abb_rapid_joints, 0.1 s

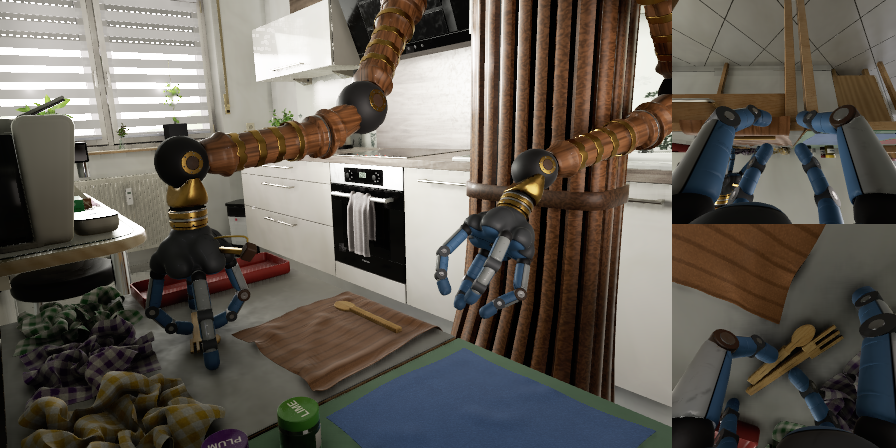R joints -24 35 24 53 -13 -85 19, 772 -92 769, 1 0 -100, 97 -25 1, 27, tips 0 -24 164, 123 0 173, 0 23 164, -124 0 173. L joints -8 -44 -10 121 -29 -36 -16, 386 156 789, 70 0 -71, -50 71 -49, 56, tips 0 38 179, 38 0 179, 0 -38 179, -37 0 179. Torso joints 493. Base. Camera 1007 630 1100, -58 -79 -22, -80 60 -5
T_ROB_R: MoveAbsJ [-23.6,35.4,24.1,52.8,-13.5,-84.8,18.8], vmax, fine, tool0;
T_ROB_R: g_MoveTo 27.2;
T_ROB_R: Set_thumb [0.0,-24.2,163.5];
T_ROB_R: Set_index [123.5,0.0,173.1];
T_ROB_R: Set_middle [0.2,22.6,163.5];
T_ROB_R: Set_ring [-124.4,0.0,172.8];
T_ROB_L: MoveAbsJ [-8.1,-43.8,-10.4,120.9,-28.5,-35.7,-16.0], vmax, fine, tool0;
T_ROB_L: g_MoveTo 55.9;
T_ROB_L: Set_thumb [0.0,37.7,179.1];
T_ROB_L: Set_index [37.8,0.0,179.2];
T_ROB_L: Set_middle [0.1,-37.8,179.1];
T_ROB_L: Set_ring [-37.3,0.1,179.1];
Set_torso [493.1];
Set_base [0.0,0.0,0.0];

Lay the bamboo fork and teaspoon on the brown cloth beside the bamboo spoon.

T_ROB_R: MoveAbsJ [-23.6,35.4,24.2,52.6,-13.4,-84.6,18.8], vmax, fine, tool0;
T_ROB_R: g_MoveTo 12.2;
T_ROB_R: Set_thumb [0.0,-21.0,160.8];
T_ROB_R: Set_index [120.8,-0.2,174.5];
T_ROB_R: Set_middle [0.2,16.8,159.4];
T_ROB_R: Set_ring [-121.2,-0.1,173.9];
T_ROB_L: g_MoveTo 56.1;
T_ROB_L: Set_thumb [0.0,37.8,179.1];
T_ROB_L: Set_index [37.8,0.0,179.1];
T_ROB_L: Set_middle [-0.7,-37.6,179.0];
T_ROB_L: Set_ring [-37.6,0.0,179.3];
Set_base [-0.1,0.0,0.0];
